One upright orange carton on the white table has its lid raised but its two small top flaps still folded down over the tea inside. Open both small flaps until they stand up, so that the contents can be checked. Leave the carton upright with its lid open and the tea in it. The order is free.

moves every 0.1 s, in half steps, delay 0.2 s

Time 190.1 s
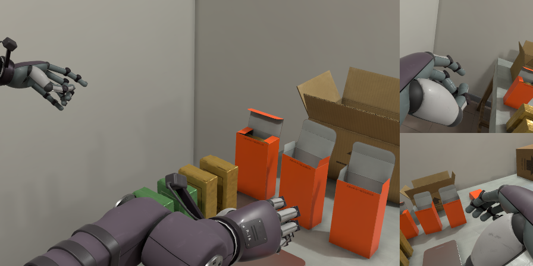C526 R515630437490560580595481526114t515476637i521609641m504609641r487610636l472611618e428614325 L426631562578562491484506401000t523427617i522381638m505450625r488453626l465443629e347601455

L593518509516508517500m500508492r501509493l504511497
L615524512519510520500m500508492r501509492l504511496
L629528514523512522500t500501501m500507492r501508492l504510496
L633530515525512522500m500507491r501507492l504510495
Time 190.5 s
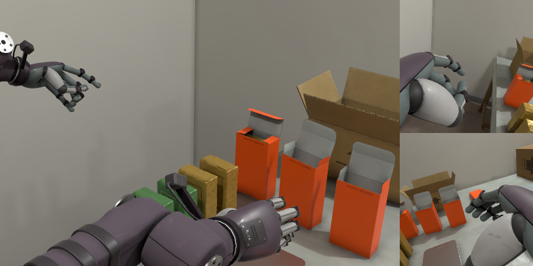C526 R515630437490560580595481526114t515476637i521609641m504609641r487610636l472611618e428614325 L438634563572569493479511403000t523427616i522381638m505462615r490465616l471458625e351601461

L636530514525512522500t500501501m500506491r501507492l504510495
L636530514525512522500t500500501m500506491r501506491l503508495
L636530514525512522500t500500501m500505491r501506491
L634532513525512522500m500505491r501505491l501502498
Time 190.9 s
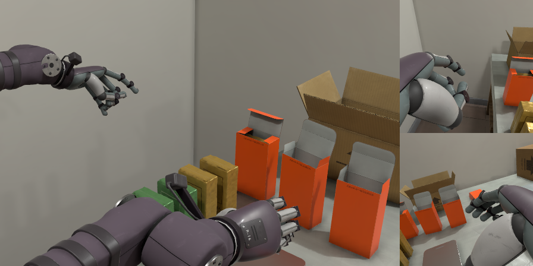C526 R515631437490560580595481526114t515476637i521609641m504609641r487610636l472611618e428614325 L460640567562579497470520407000t523428617i522381638m505470603r492475605l476471618e361602471

L633532515525512522500t500499498m500504491r500505491l501502497
L633534515525512522500m500504491r500504491
L633536517525512522500t500500499m500503491r500504491l501502497
L633538517525512522500t500500499m500503491r501503491l501503497
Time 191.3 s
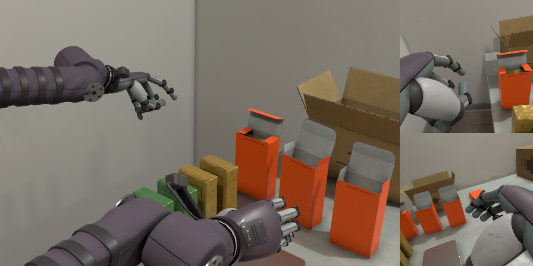C526 R515631437490560580595481526114t515476637i521609641m504609641r487610636l472611618e428614325 L482646570550586504460528413000t523427616i522381638m505476592r492481593l477475614e374606481

R499498498 L633538517525510522500t500500499m501502491r501503491l501503496
L627536515523510522500m501501492r501502491l501503497
L607530513519508518500t500499498m500500493r500501493l501502497
L582524512515508513500m500499495r500499495l501502497
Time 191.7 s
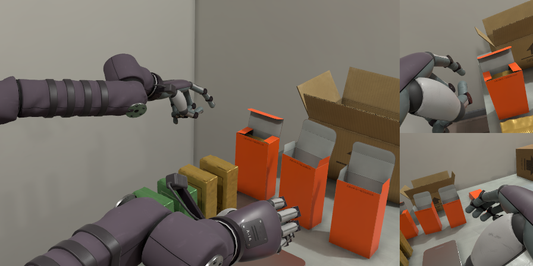C526 R516631437490560580595481526114t515476637i521609641m504609641r487610636l472611618e428614325 L506653574537592514449533421000t524427615i522381638m506479580r493485579l479479610e394613489

L548512506510504507500m500498496r500498496
Lm500498496r500498497l500501497
Lm500498496r499498497l500501497
Lm500498496r499498497l501501497
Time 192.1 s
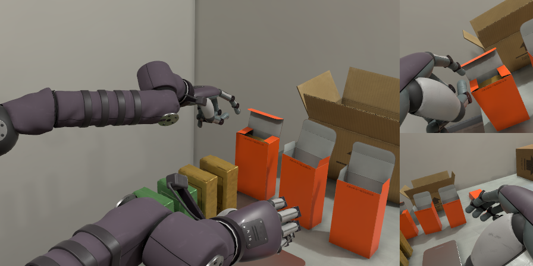C526 R516631437490560580595481526114t515476637i521609641m504609641r487610636l472611618e428614325 L514656575533593518445535424000t524426613i522381638m505476576r493483574l480481606e404618491

Lm500498496r500498497l501501497
Lm500498497r500498497l501501496
Lm500497497r500498497l501501496
Lm500497497r500497497l501501496
L496496499m500497497r500497497l500501496
Lm500497497r500497498l500501496
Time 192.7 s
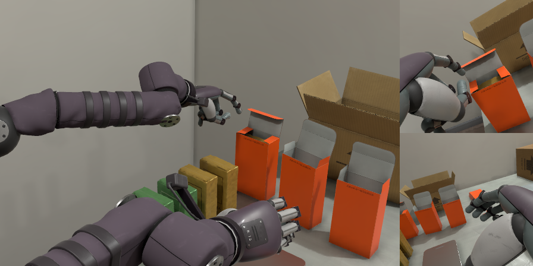C526 R515630437490560580595481526114t515476637i521609641m504609641r487610636l472611618e428614325 L514656575533592518445535424000t524426613i522381638m505472570r492479568l481482599e404618491

Lr499497498l500501496
Lr499497498l501501496
L498498499r499497497l501501496
Lr500497497l500501496
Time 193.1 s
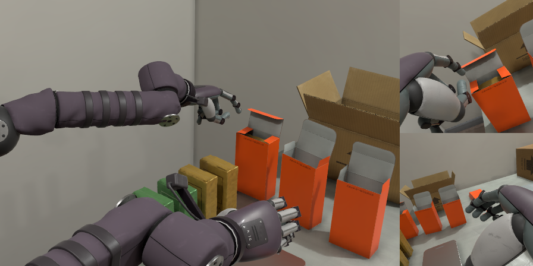C526 R515631437490560580595481526114t515476637i521609641m504609641r487610636l472611618e428614325 L514656575533592518445535424000t524426613i522381638m505469568r491474564l482484593e404618491

Lr500497497l500500497
L513512498497500497500l500500497
L539532495490496493500l500500497
L559550493483494488500l500500496
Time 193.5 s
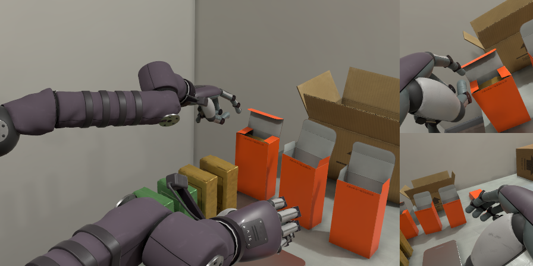C526 R515630437490560580595481526114t515476637i521609641m504609641r487610636l472611618e428614325 L515656575534592518446535423000t524426613i522381638m505469568r491471561l482484588e404618491

L565556492479492485500
L558556495480492483500l500500497
L549552496480492483500l500500497
L539548495485494487500l500499497
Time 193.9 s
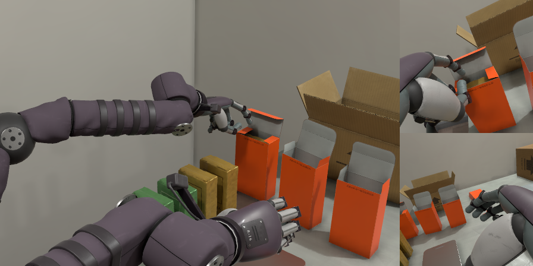C526 R516631437490560580595481526114t515476637i521609641m504609641r487610636l472611618e428614325 L525665574540591510451530418000t524426613i522381638m505469568r491471561l482484584e412624493

L531542495l500499497
L526532491497498497500l500499497
L520518489l500499496
L516508488l500499496
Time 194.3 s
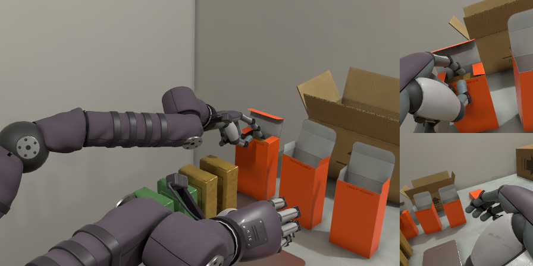C526 R515631437490560580595481526114t515476637i521609641m504609641r487610636l472611618e428614325 L531673572544590505455527415000t524426613i522381638m505469568r491471561l482483579e417629494

L512500489l500499496
L507494490l500499496
L507486492l500499496
L507480490l500499497
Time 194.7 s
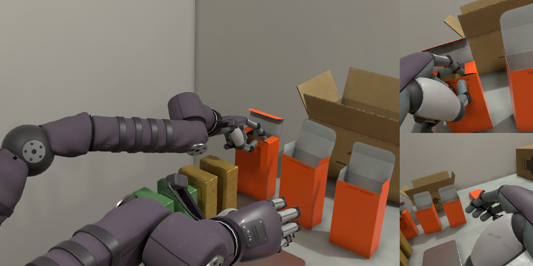C526 R516631437490560580595481526114t515476637i521609641m504609641r487610636l472611618e428614325 L534673571544589505455527415000t524426613i522381638m505469568r491471561l482482574e419629493

L512476487i500501500l500499497
L515478484l500499497
L518482482501502502500i501502501l500499497
L515488484504504507500l500498497
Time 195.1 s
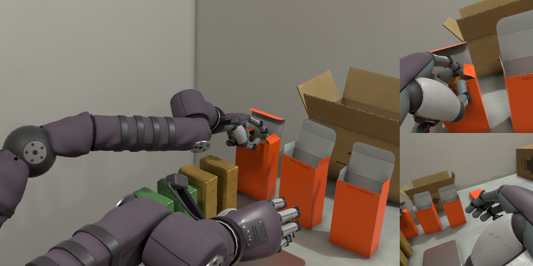C526 R516631437490560580595481526114t515476637i521609641m504609641r487610636l472611618e428614325 L535670569544589505455527415000t524426613i521381637m505469568r491471561l482481570e420630492

L510490488509506511500i502501501l499498497
L498492499514510517500l499498497
L483494509520514525500i501499500l499498497
L470496522524518530500i500498499l500498497
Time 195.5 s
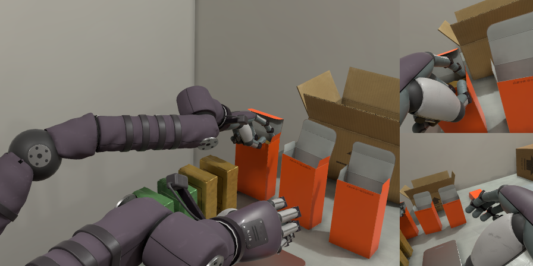C526 R516631437490560580595481526114t515476637i521609641m504609641r487610636l472611618e428614325 L537669568540592507451528417000t524426613i523382638m505469568r491471561l481478566e423631492

L459498532528520533500l500498497
L455502537529522534500i499500500l500498497
L452504540531522535500l499498498
L454506541534520533500l499498498
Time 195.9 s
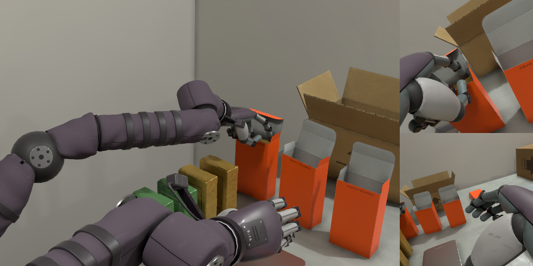C526 R516631437490560580595481526114t515476637i521609641m504609641r487610636l472611618e428614325 L530669573522596519435529429000t524426613i522381638m505469568r491470561l481475561e423633493

L455510539534520531500l499498498
L460512536533520529500l499498498
L462512535531518528500l499498498
L468512530527516523500l500498498e483496509
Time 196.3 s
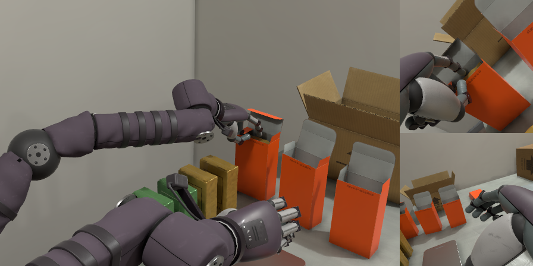C526 R516630437490560580595481526114t515476637i521609641m504609641r487610636l472611618e428614325 L522671581508593536423528443000t524426613i522381638m505469568r491470561l479472559e420632495

L474508524522512517500l500498498e483494507
L480504519515508511500
L483500514
L487494509
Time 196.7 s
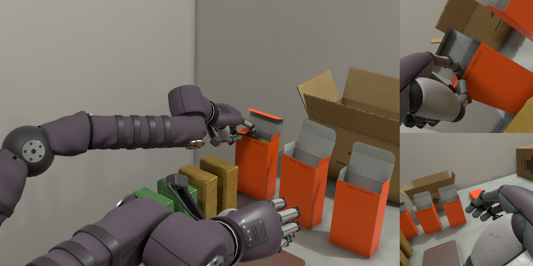C526 R515630437490560580595481526114t515476637i521609641m504609641r487610636l472611618e428614325 L518672585501589546417527452000t524426613i522381638m505469568r491470561l479470557e418630496

L489486507
L489478507
L484476510i499500499
L481478513
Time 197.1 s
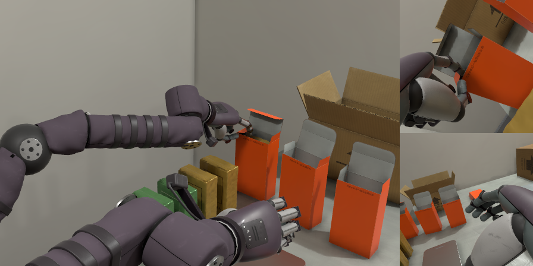C526 R516631437490560580595481526114t515476637i521609641m504609641r487610636l472611618e428614325 L517671587501588548416526453000t524426613i522381638m505469568r491470561l479470557e417630496

L478482516i498500499
L479488515498500499500i498501500
L484492512497498497500
L492488500492496493500i500501501
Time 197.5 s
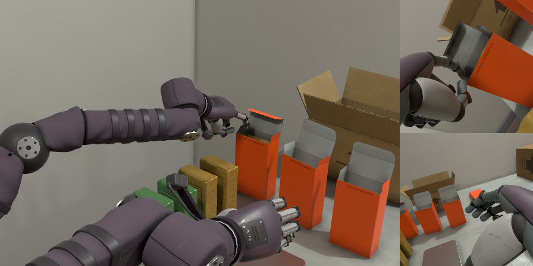C526 R516631437490560580595481526114t515476637i521609641m504609641r487610636l472611618e428614325 L513668590501588547416526453000t524426613i521381637m505469568r491470561l479470557e415630497

L500482487486492490500i501502502
L501464469480488483500i502503503
L502448451475486480500i501500501
L500446452479488481500i500499499
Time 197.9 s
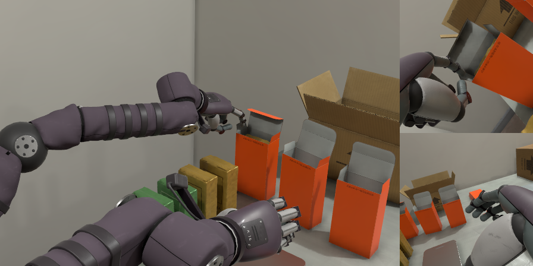C526 R516631437490560580595481526114t515476637i521609641m504609641r487610636l472611618e428614325 L513665587505592540420528446000t524426613i522383640m505469568r491470561l479470557e414629497

L500462466486492490500
L498484485i500499499
hold
hold
